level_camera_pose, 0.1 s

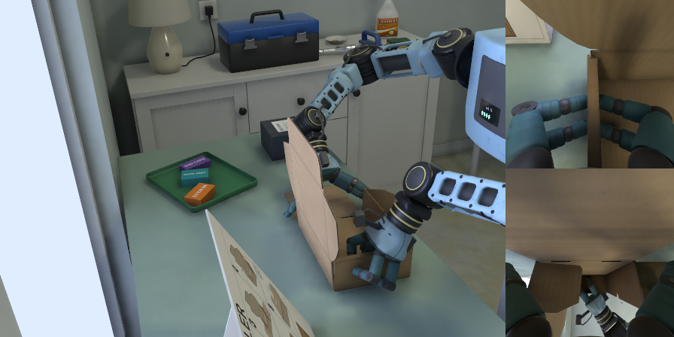R 140 638 1002, 18 64 -75, 97 0 23, 112, tips 18 -98 110, 19 97 110, -19 95 112, -19 -94 113. L 153 645 769, -56 82 -11, -19 0 98, 4, tips 19 12 106, 19 -8 105, -19 -7 105, -19 13 104. Base. Camera 661, -3 46 89, 100 6 0
R535660500518564425597500523112t500500500i500500500m500500500r500500500 L538661442444582489481500598004t500500500i500500500m500500500r500500500 B500500500

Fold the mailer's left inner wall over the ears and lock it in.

R534656504518564425597500523112t500503503i500498502m500503497r500501500 L537664442440579486479502598000t500494495i500509493m500508493r500494495
